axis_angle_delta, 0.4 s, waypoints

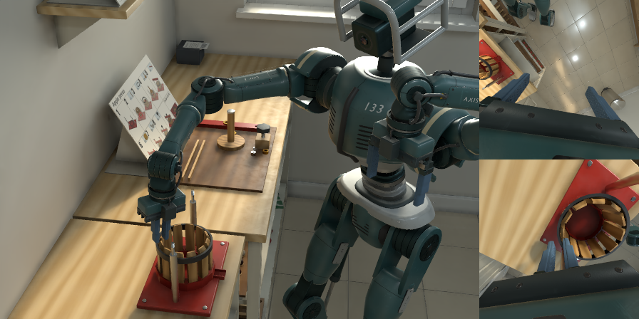R 600 -162 163, 8 -4 -100, -100 0 -8, 16. L 334 319 479, 0 0 -100, 0 100 0, 110. Base. Camera 1185 964 1158, -51 -69 -52, -81 59 1

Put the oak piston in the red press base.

right position: -9.8 -11.4 2.3; rotation: 0.56 0.83 0.02 0.7; gripper: 4.4
left position: 0.0 0.0 0.0
base: 0.0 0.0 0.0
